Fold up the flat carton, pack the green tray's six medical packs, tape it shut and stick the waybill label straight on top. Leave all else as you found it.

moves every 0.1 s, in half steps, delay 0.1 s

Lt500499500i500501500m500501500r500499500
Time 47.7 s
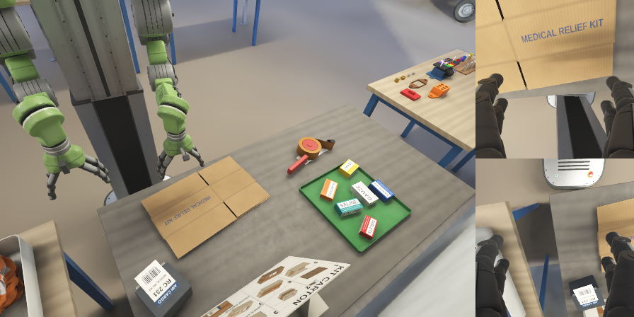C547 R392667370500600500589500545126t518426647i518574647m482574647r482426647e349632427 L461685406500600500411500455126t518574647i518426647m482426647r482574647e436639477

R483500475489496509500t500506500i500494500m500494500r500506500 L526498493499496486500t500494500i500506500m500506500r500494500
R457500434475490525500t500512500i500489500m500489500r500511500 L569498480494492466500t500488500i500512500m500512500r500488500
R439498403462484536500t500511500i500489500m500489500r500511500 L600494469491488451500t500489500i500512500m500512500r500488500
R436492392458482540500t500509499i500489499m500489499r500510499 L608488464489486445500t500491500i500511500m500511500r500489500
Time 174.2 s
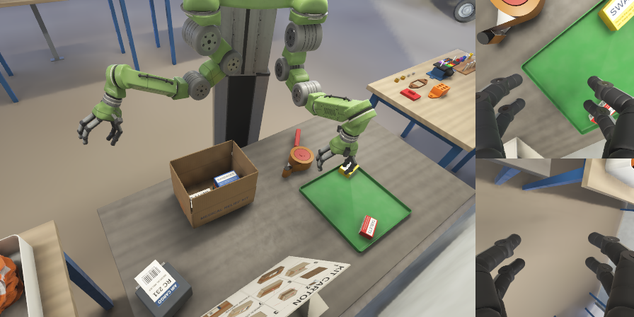C547 R382678429458582461441442444086t519449647i518551647m482551646r482449647e466657495 L606687418499600499599501486083t518549646i518451646m482451646r482549647e581653485

L604528574500558498500
L598532579500554498500e520526529
L592540583502550498500e516522533
L582554584500544498500e510524537
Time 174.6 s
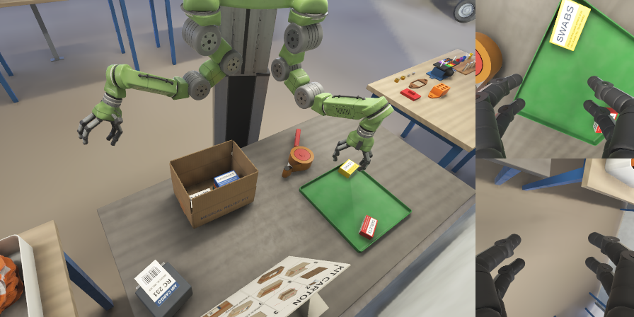C547 R382678429458582461441442444086t519449647i518551647m482551646r482449647e466657495 L628693433499600499586500448083t518549646i518451646m482451646r482549647e586658492

Re498502500 L568562578500538498500e504530532
L541544550500524498500e501520520
Le500506508
hold
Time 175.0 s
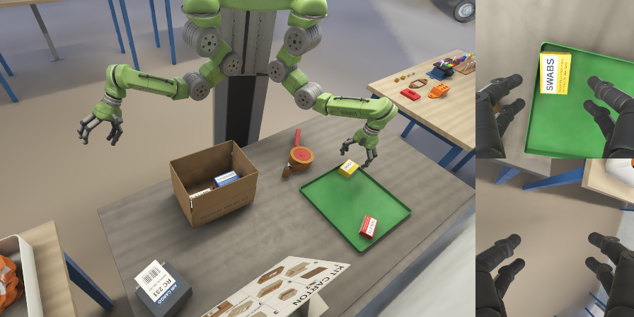C547 R382678429458582461441442444086t519449647i518551647m482551646r482449647e465657495 L642704447499600500569500428083t518549646i518451646m482451646r482549647e588663498

hold
hold
hold
hold
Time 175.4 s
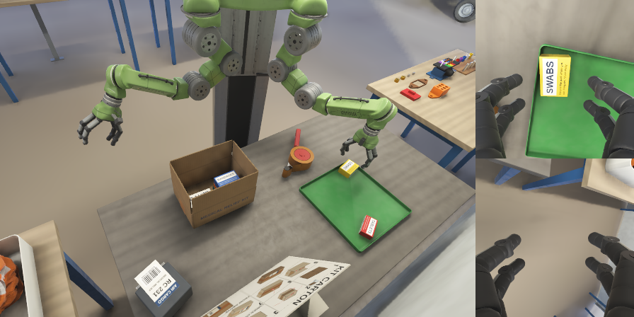C547 R382678429458582461441442444086t519449647i518551647m482551646r482449647e466657495 L642704447500600500569500428083t518549646i518451646m482451646r482549647e588663498

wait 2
L500522498t500493500i500505500m500505500r500495500
L502546496
L502558496t500495500i500505500m500505500
L504552496t501500500
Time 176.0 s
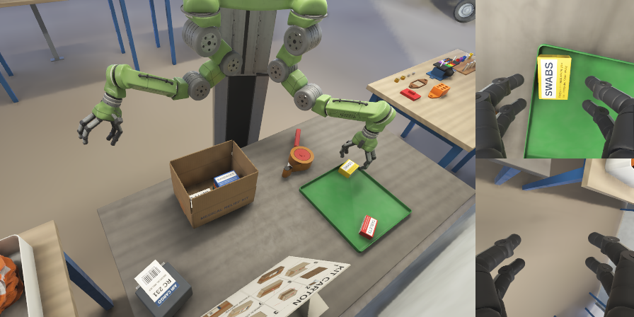C547 R382678429458582461441442444086t519449647i518551647m482551646r482449647e466657495 L642709447500600500569500428074t518545646i518454646m482454646r482546647e588665498

L502542500t500495500i500509500m500509500r500491500
L502530500t500499500i500502500m500502500r500498500
L506514494m500499500
L513504485t500502500i500497500m500497500
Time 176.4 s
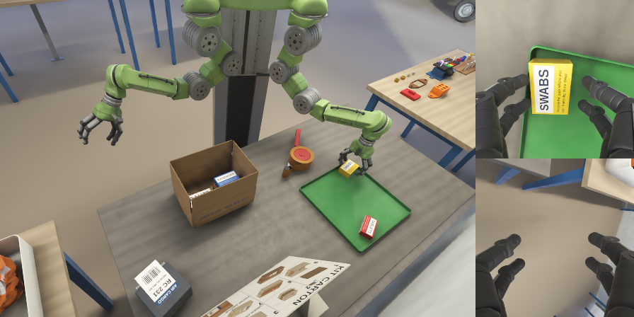C547 R382678429458582461441442444086t519449647i518551647m482551646r482449647e466657495 L642718446500600500569500428065t518541647i518460647m482460646r482540647e588670498

L519500481
L519500481
L513510489
L504520496
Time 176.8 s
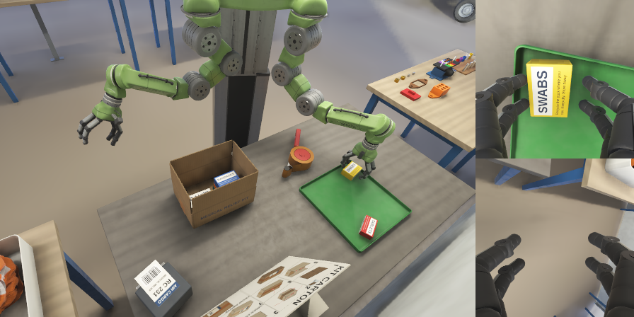C547 R382678429458582461441442444086t519449647i518551647m482551646r482449647e466657495 L646719442500600500569500428069t518543647i518457646m482457646r482542647e591669495

L500516502
hold
hold
Lt500497500i500503500m500503500r500497500
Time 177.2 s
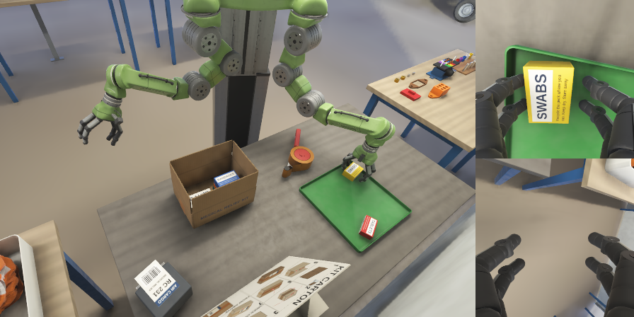C547 R382678429458582461441442444086t519449647i518551647m482551646r482449647e466657495 L646721442500600500569500428069t518543647i518457646m482457646r482542647e591670494

L500500502t500491500i500508500m500509500r500492500
Lt500498500i500502500m500502500r500498500
Lt500495499i500508499m500508499r500492499
Lt500497500i500504500m500503500r500496500
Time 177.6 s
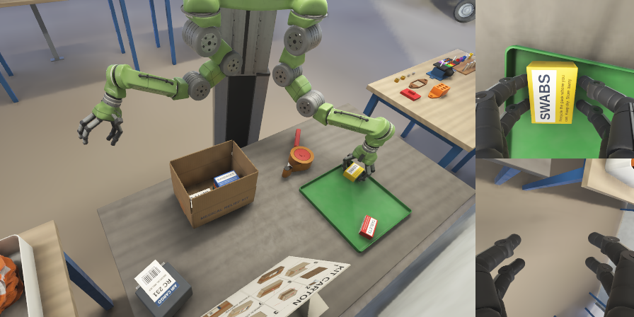C547 R382678429458582461441442444086t519449647i518551647m482551646r482449647e466657495 L646722442500600500569500428059t518537647i518462647m482462647r482538647e591670494

Lt500495500i500505500m500505500r500495500
Lt500499500i500500501m500500501r500500501
Lt500498499i500505499m500505499r500495499
Lt500494499i500511498m500511498r500489498
Lt500491499i500514497m500514497r500486497
L498496502
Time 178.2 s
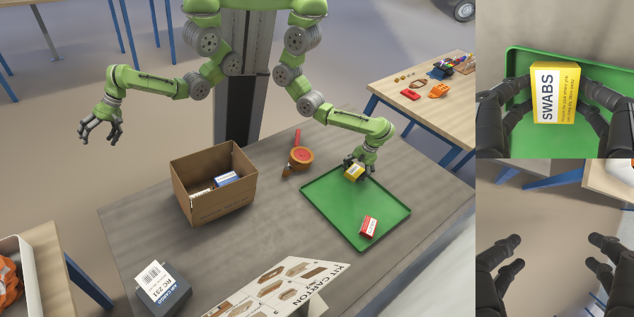C547 R382678429458582461441442444086t519449647i518551647m482551646r482449647e466657495 L646722442500600500569500428051t518534646i518466646m482466646r482534646e591670494

L498482502
L500466502
L500448502
L500440502
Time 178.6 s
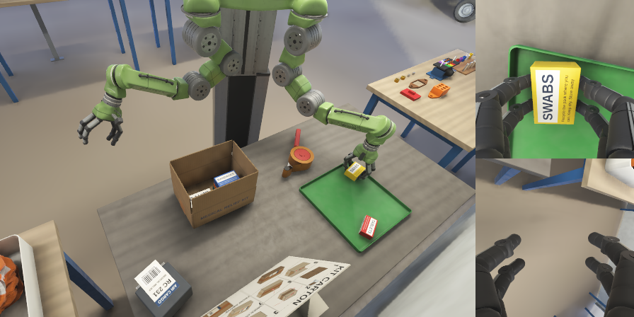C547 R382678429458582461441442444086t519449647i518551647m482551646r482449647e466657495 L646718442500600500569500428050t518533646i518467646m482467646r482533646e591669494

L500456502
hold
hold
L500498500
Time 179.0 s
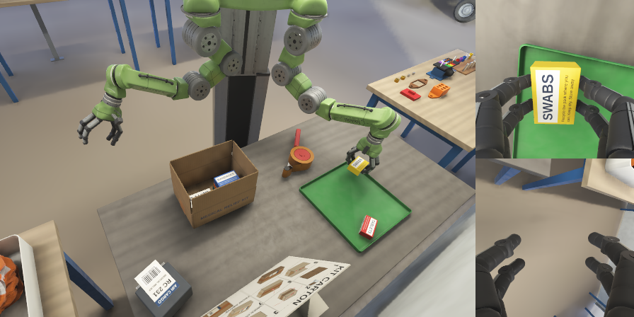C547 R382678429458582461441442444086t519449647i518551647m482551646r482449647e466657495 L646710442500600500569500428050t518533646i518467646m482467646r482533646e592665494

L492496496
L457480474500502500500
L417466448
L395454434500502500500
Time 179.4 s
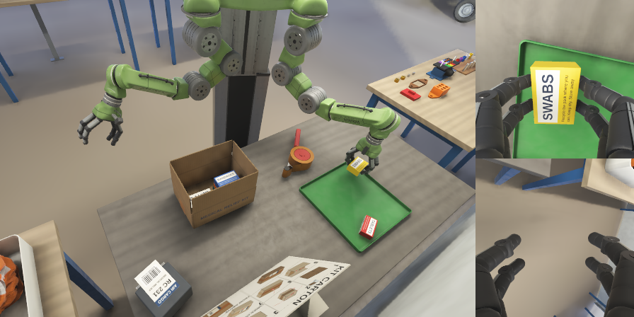C547 R382678429458582461441442444086t519449647i518551647m482551646r482449647e466657495 L643709440500600500569500427050t518533646i518467646m482467646r482533646e591665493

L392450430500502500500
L394446430500504500500
L395446432
L397444434500504502500
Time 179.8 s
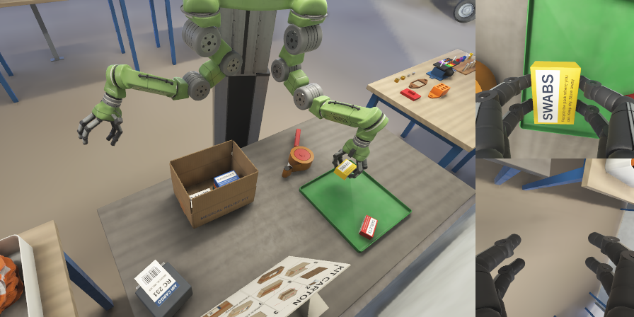C547 R382678429458582461441442444086t519449647i518551647m482551646r482449647e466657495 L622699426501600500567500426050t518533646i518467646m482467646r482533646e584658490

L397444434
L395444436500504502500
L393444438498504502500
L393444440498504502500
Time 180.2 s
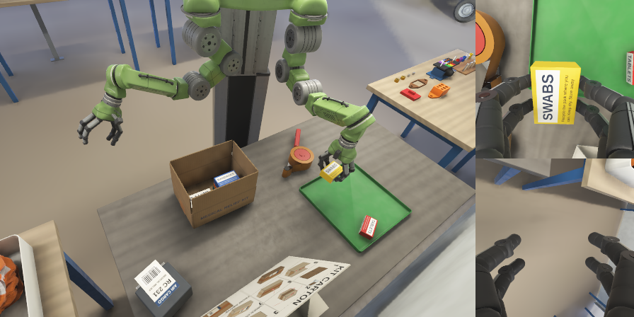C547 R382678429458582461441442444086t519449647i518551647m482551646r482449647e466657495 L601688412501600501566500425050t518533646i518467646m482467646r482533646e580648482

L391442442500504502500e469456450
L391444444500506502500
L389446446
L388448450498504502500
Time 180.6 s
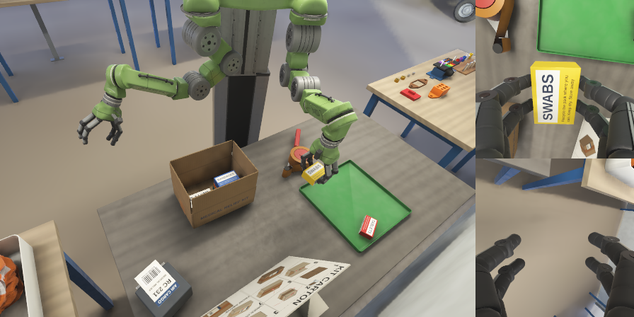C547 R382678429458582461441442444086t519449647i518551647m482551646r482449647e466657495 L578677400500600501563500422049t518533646i518467646m482467646r482533646e573639472

L386448452498504502500
L384450456498506500500
L382454460498506500500
L380458466498506502500e442464453
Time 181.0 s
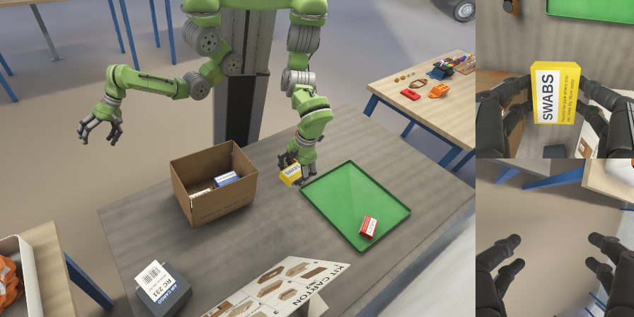C547 R382678429458582461441442444086t519449647i518551647m482551646r482449647e466657495 L555667389501600501560500420049t518533646i518467646m482467646r482533646e564628462

L375462469e438468453
L373466475498504502500e434470456
L373472483498506502500e432470462
L372482495498506502500
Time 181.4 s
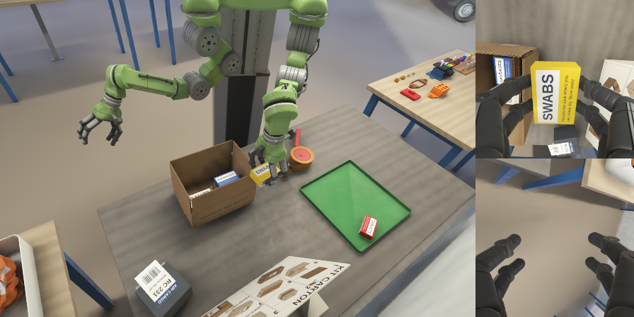C547 R381678429458582461441442444086t519449647i518551647m482551646r482449647e466657495 L529659383501600500558500418049t518533646i518467646m482467646r482533646e551620453

L370490505498506502500
L371502521498506502500
L376514533498506502500
L387534548498506502500
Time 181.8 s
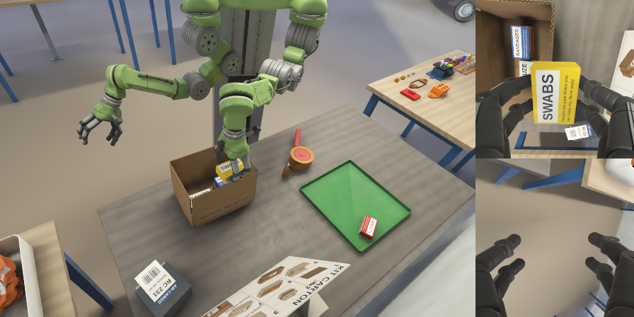C547 R381678429458582461441442444086t519449647i518551647m482551646r482449647e466657495 L502657383501600500554500416049t518533646i518467646m482467646r482533646e536614449

L401550557500506502500
L427574558500506502500
L449588549
L474606531
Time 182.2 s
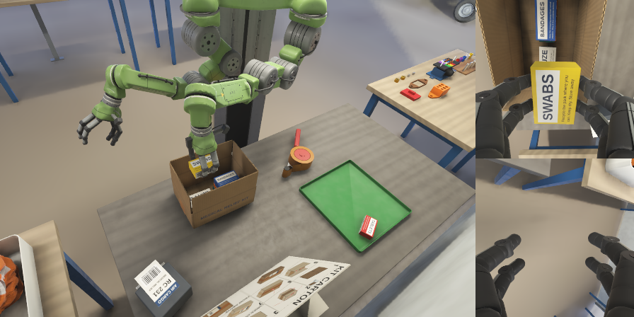C547 R381678429458582461441443444086t519449647i518551647m482551646r482449647e466657495 L481667393500600500551500414049t518533646i518467646m482467646r482533646e526620454

L491616512
L502622502
L504622500
L504610500
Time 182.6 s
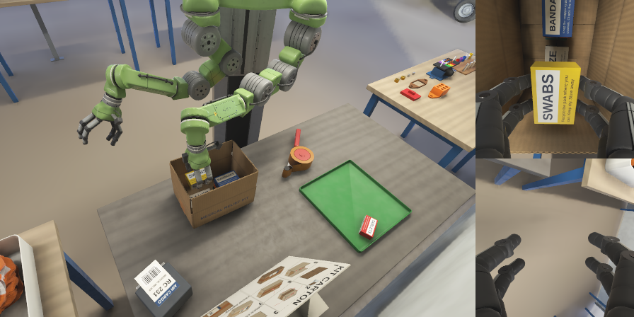C547 R381678429458582461441442444086t519449647i518551647m482551646r482449647e466657495 L477690397500600500550500413049t518533646i518467646m482467646r482533646e525635457

L504594502
L502568502
L502546502t500494498i500508499m500508499r500490498
L502522500t500498500i500503500m500503500r500497500
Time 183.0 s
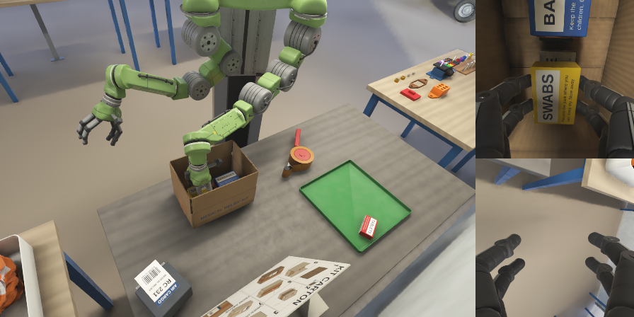C547 R381678429458582461441443444086t519449647i518551647m482551646r482449647e466657495 L477710397500600501550501413050t518533646i518467646m482467646r482533646e525643458

Lt500501500i500499500m500499500r500501500
Lt500502500i500499500m500499500
Lt500502500i500498500m500498500r500502500
Lt500502500i500498500m500498500r500502500
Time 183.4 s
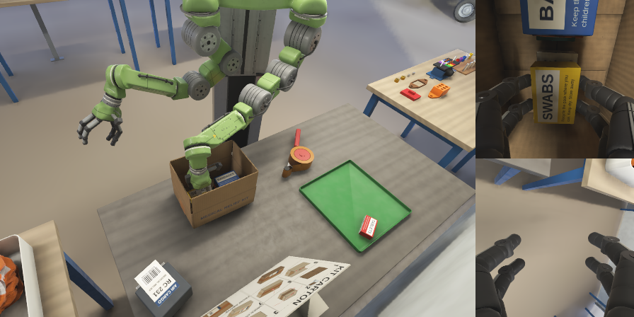C547 R381678429458582461441443444086t519449647i518551647m482551646r482449647e466657495 L477714397500600500550500413053t518535646i518465646m482465646r482535647e526644457

Lt500504500i500495500m500495500r500505500
Lt500504500
hold
hold
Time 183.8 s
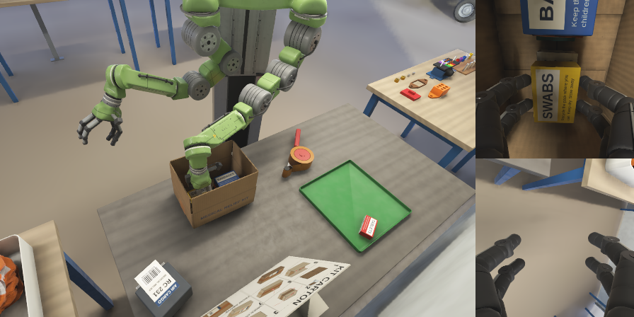C547 R381678429458582461441443444086t519449647i518551647m482551646r482449647e466657495 L477713397500600500550500413061t518538646i518462646m482462646r482538647e526644457

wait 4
L504498504
hold
hold
hold
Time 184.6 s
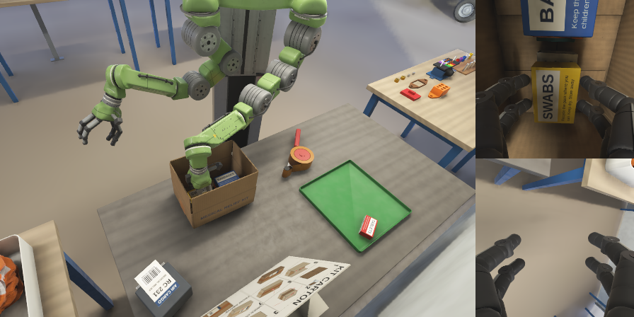C547 R381678429458582461441443444086t519449647i518551647m482551646r482449647e466657495 L478713397500600500550500413063t518539646i518460646m482460646r482540647e526645458

L502462502
L502422502
L500382502
L502368504
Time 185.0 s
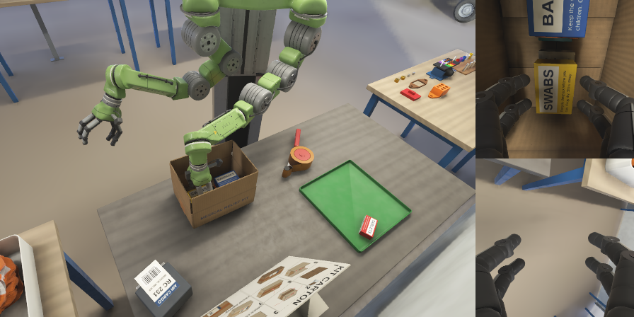C547 R381678429458582461441443443086t519449647i518551647m482551646r482449647e466657495 L478706397499600500550500413063t518539646i518460646m482460646r482540647e526642458

L504356502
L514360501t500503500i500497500m500497500r500503500
L540380496t500505500i500495500m500495500r500505500e515440491
L573402490
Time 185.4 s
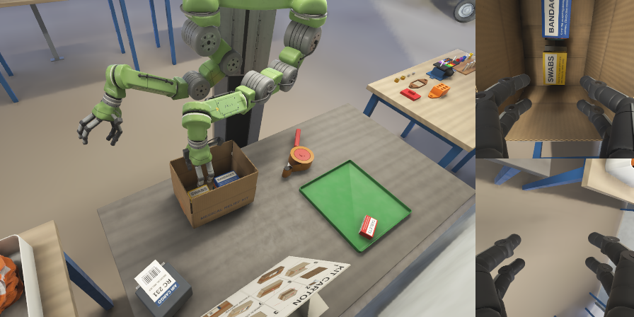C547 R381678429458582461441443444086t519449647i518551647m482551646r482449647e466657495 L479679397499600499550500413064t518540646i518460646m482460646r482540647e526629458

L605436486500496500500
L625460487500494500500
L635482489500494500500
L637490489500494500500
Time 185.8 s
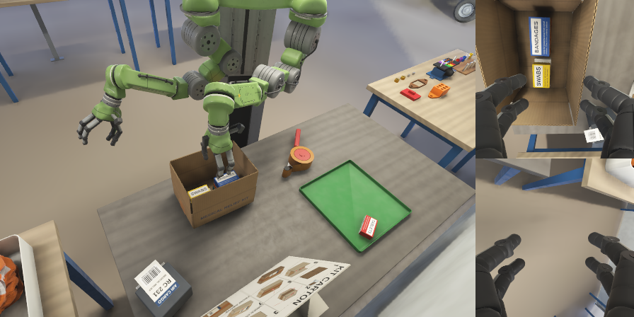C547 R381678429458582461441443443086t519449647i518551647m482551646r482449647e466656495 L497665394499600499552500415072t518544646i518456646m482456646r482544647e536624458

L637502489500494500500
L637506489500492500500
L637512489498492502500
L635514489498490502500
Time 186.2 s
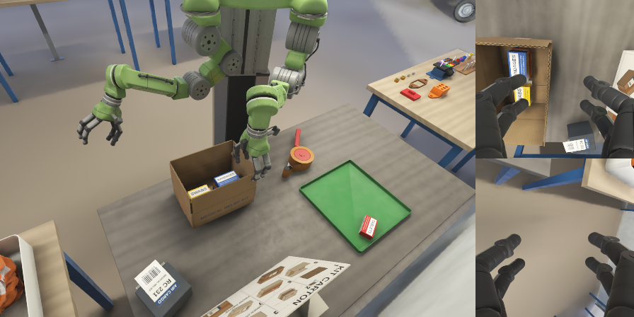C547 R381678429458582461441443444086t519449647i518551647m482551646r482449647e466656495 L524664391498600498556499417072t518544646i518456646m482456646r482544647e551627461

L635518487498490502500
L633520485498490500500
L631522485498490500500
L631524485498490502500e556518493
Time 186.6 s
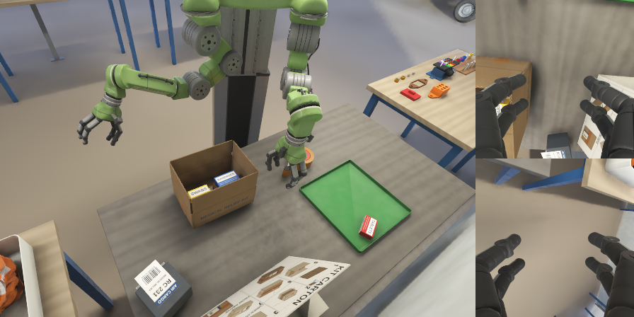C547 R382678429458582461441442444086t519449647i518551647m482551646r482449647e466656495 L551668388496600496561499421072t518544646i518456646m482456646r482544647e563632462

L631528485498488502500e556512495
L631530483496488502500
L629532481496488502500
L627536481496488502500
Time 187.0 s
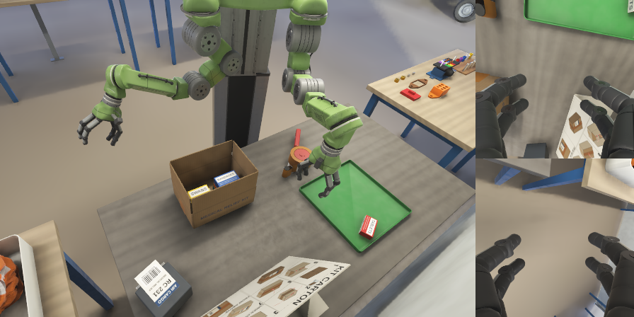C547 R381678429458582461441443444086t519449647i518551647m482551646r482449647e466657495 L578674384494600495567500426072t518544646i518456646m482456646r482544647e575635461

L625540481496486502500
L625542481494486502500
L623544480494486502500
L621546480494486502500
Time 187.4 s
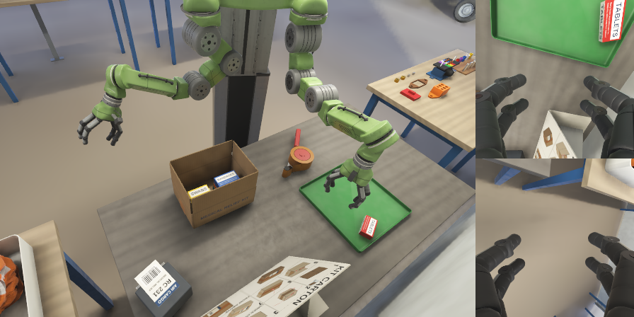C547 R382678429458582461441442444086t519449647i518551647m482551646r482449647e466657495 L604682380493599492574500432072t518544646i518456646m482456646r482544647e587639457

L619554482494484504500
L615562486494484504500
L607576490494484502500
L593580493494486502500
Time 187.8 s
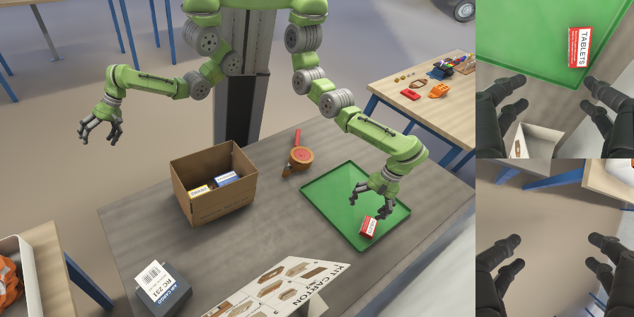C547 R382678429458582461441442444086t519449647i518551647m482551646r482449647e466657495 L628693376490599488580501440072t518544646i518456646m482456646r482544647e601639452

L554554497496490500500
L520520499
L498500500
hold
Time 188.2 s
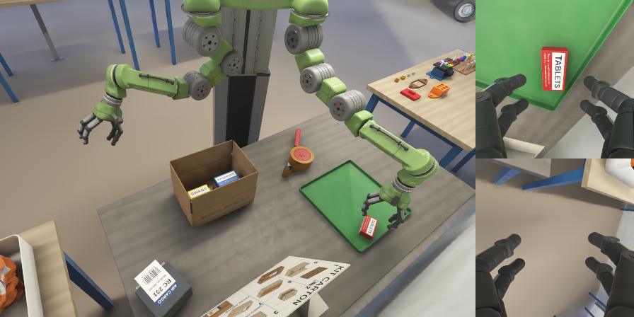C547 R382678429458582461441442444086t519449647i518551647m482551646r482449647e466657495 L641705375490598486584501446072t518544646i518456646m482456646r482544647e608639450

L494504502t500497500i500503500m500503500r500497500
L494530502t500495500i500505500m500505500r500495500
L494558502t500495500i500505500m500505500
L494564504t500499500i500502500m500502500r500498500
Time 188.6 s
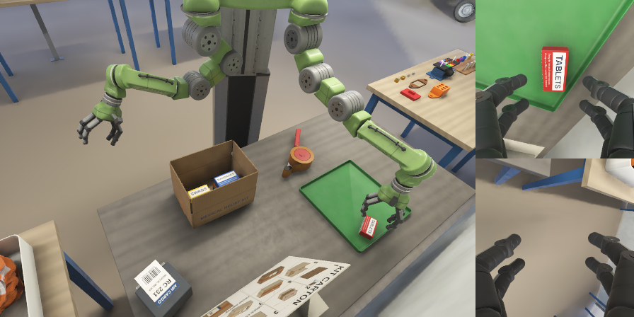C547 R382678429458582461441442444086t519449647i518551647m482551646r482449647e466657495 L641707375491599485584500446068t518542646i518458646m482458646r482542647e608641450

L496552504t500495500i500507500m500507500r500493500
L494544504t500498500i500502500m500502500r500498500
L494538504t500497500i500505500m500505500r500495500
L496524504t500501500i500499500m500499500r500501500
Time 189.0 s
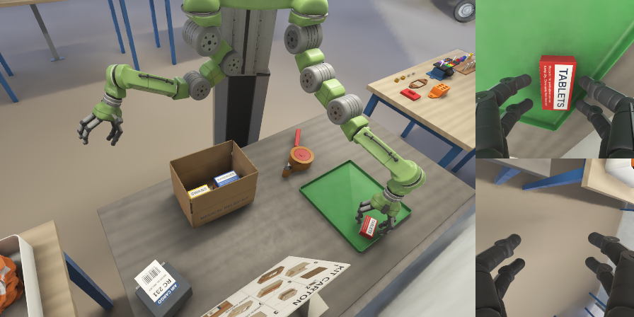C547 R382678429458582461441442444086t519449647i518551647m482551646r482449647e466657495 L640719375490599486584500446058t518537646i518463646m482463646r482537647e608644450

hold
hold
Lt500497500i500503500m500503500r500497500
Lt500491500i500509500m500509500r500491500
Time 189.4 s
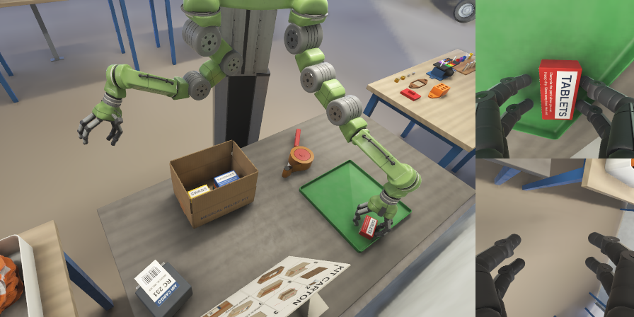C547 R382678429458582461441442444086t519449647i518551647m482551646r482449647e466657495 L639722375491599486584500446059t518538646i518463646m482463646r482537647e607644450

Lt500499500i500502500m500502500r500498500
Lt500495499i500508499m500508499r500492499
Lt500497500i500503500m500503500r500496500
Li500505500m500505500r500495500
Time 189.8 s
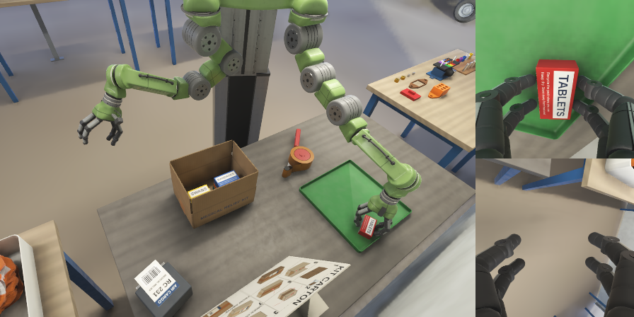C547 R382678429458582461441442444086t519449647i518551647m482551646r482449647e466657495 L639722375491599486584500446047t518532646i518469646m482469646r482531646e607644450

Lt500496501i500503501m500499501r500500501
Lt500499500i500502500m500502500r500497500
Lt500496499i500507498m500508498r500492498
Lt500492498i500512497m500513497r500486496
L498496502t500491498i500513497m500513497r500486496
L498482502i500512497
L500466502t500492498
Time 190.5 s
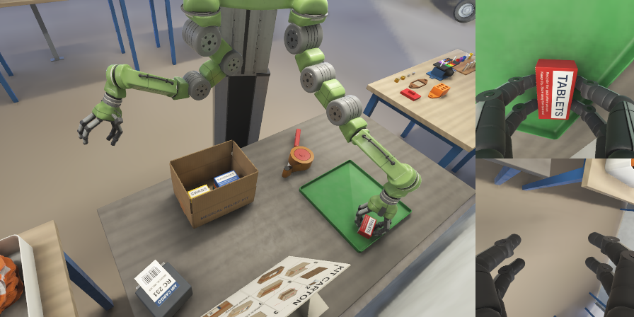C547 R382678429458582461441442444086t519449647i518551647m482551646r482449647e466657495 L639722375491599486584500446040t518529646i518473646m482472646r482528646e607644450

L500448504
L498438504
L498456504
L498480502
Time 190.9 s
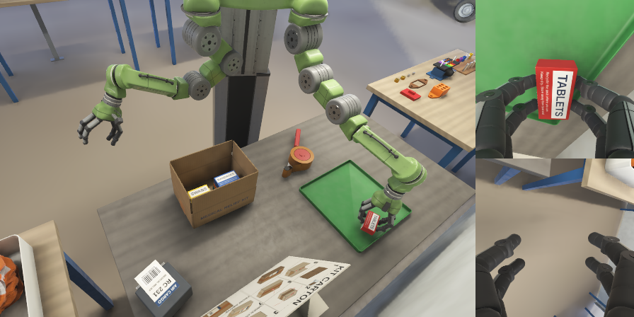C547 R382678429458582461441442444086t519449647i518551647m482551646r482449647e466657495 L639713375491598485584500446040t518528646i518473646m482472646r482528646e607644451

hold
hold
hold
hold
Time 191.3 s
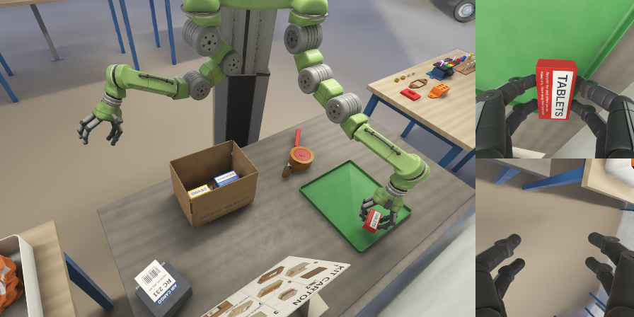C547 R382678429458582461441442444086t519449647i518551647m482551646r482449647e466657495 L639711375491599486584500446040t518528646i518473646m482472646r482528646e607643451

hold
L498498502
hold
L498498502
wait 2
L450480507500504500500
L401462511500508502500
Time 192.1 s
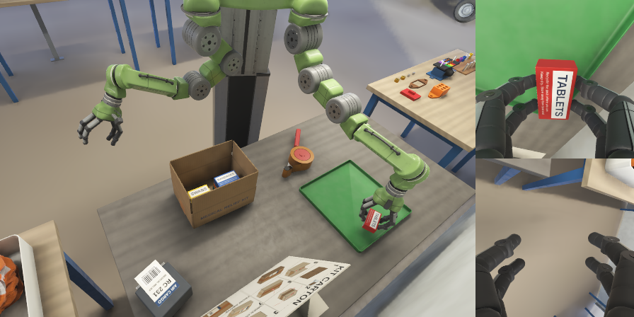C547 R382678429458582461441442444086t519449647i518551647m482551646r482449647e466657495 L639711375491599486584500446040t518528646i518473646m482472646r482528646e607643451

L373450515502510502500
L375444513502510502500
L377442512502512502500
L379442512502512504500
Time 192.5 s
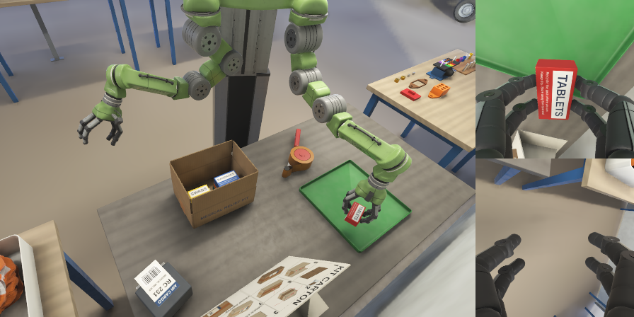C547 R382678429458582461441442444086t519449647i518551647m482551646r482449647e466657495 L617702377490598486581500441040t518528646i518473646m482472646r482528646e594648457

L381442512504510504500
L381440512504510502500
L379438512504512502500e450480503
L379440514502512502500
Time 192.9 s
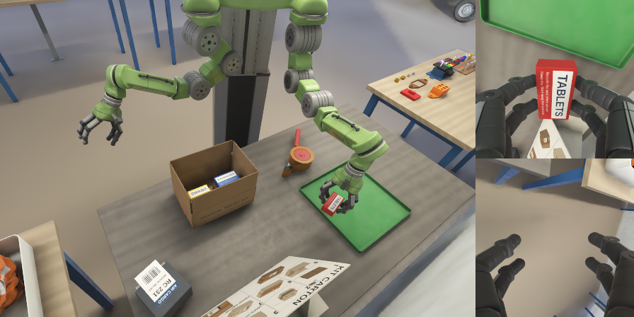C547 R382678429458582461441442444086t519449647i518551647m482551646r482449647e466657495 L593690379488598488577502436040t518528646i518473646m482472646r482528646e583646460

L379440514502510502500
L379442514502510502500
L379444514502512500500
L379448516502512500500
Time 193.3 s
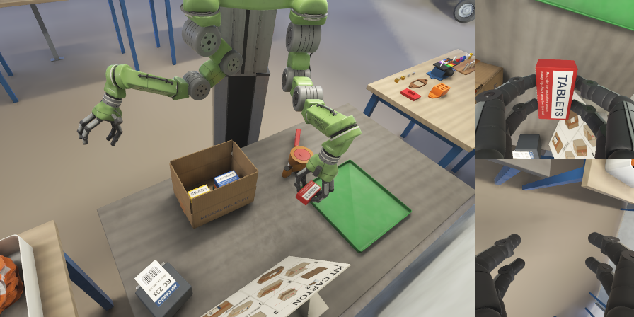C547 R382678429458582461441442444086t519449647i518551647m482551646r482449647e466657495 L569678381487599489572502430040t518528646i518473646m482472646r482528646e573641461

L379450516502512502500
L377452518502510502500
L377456520500510500500
L377460520500510500500
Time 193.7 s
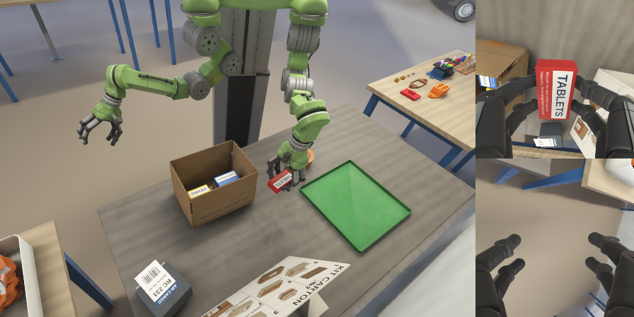C547 R381678429458582461441442444086t519449647i518551647m482551646r482449647e466657495 L544668384486599492566503425040t518528646i518473646m482472646r482528646e563633461

L377466522500512500500
L375472523498512502500
L374480525498510502500
L374486525498510502500
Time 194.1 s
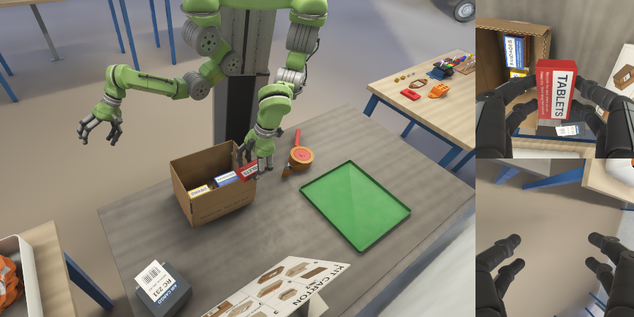C547 R381678429458582461441442444086t519449647i518551647m482551646r482449647e466657495 L518661388486599492560502420040t518528646i518473646m482472646r482528646e551627461

Re500498500 L374498527498510500500e436498497
L378514530498510500500
L390540528496510502500
L405564525496510502500
